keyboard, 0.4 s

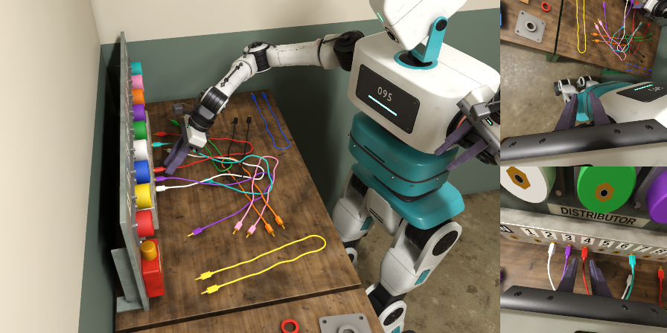R -243 884 1029, -56 82 -12, -21 0 98, 28. L 421 614 742, -23 91 34, -48 -41 78, 28. Base. Camera 953, 0 65 76, 100 0 0

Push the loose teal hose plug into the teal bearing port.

R> d46 r37 w2 e9 l3
